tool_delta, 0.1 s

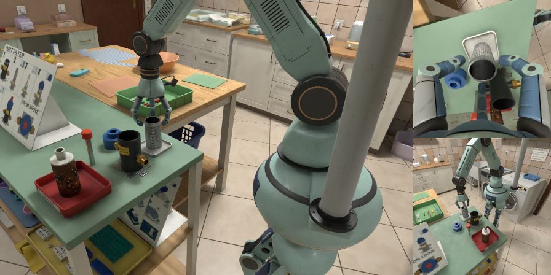R -162 433 820, 0 100 -1, 16 -1 -99, 70, tips 0 -43 147, 37 21 146, -37 22 146. Base. Camera 1391, 3 52 86, 100 -5 0

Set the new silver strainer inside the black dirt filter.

R500500500500500500495t500506500i495497500m505497500 B500500500
